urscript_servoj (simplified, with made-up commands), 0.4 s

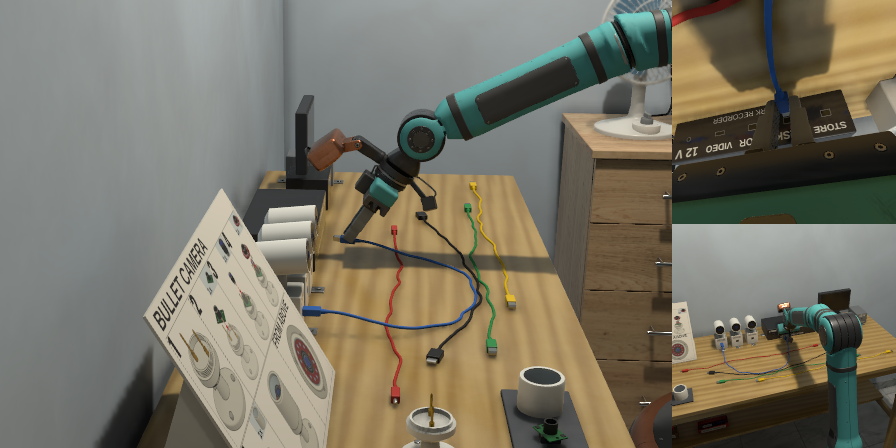R joints -19 10 106 3 30 -4, 799 262 47, 51 20 -83, -36 93 0, 14. Base. Camera 117 1820 617, 40 -86 -31, -91 -42 1
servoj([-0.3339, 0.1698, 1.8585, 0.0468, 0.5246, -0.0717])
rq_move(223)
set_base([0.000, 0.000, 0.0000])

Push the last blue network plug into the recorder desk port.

servoj([-0.3309, 0.2319, 1.7571, 0.0362, 0.6367, -0.0649])
rq_move(255)
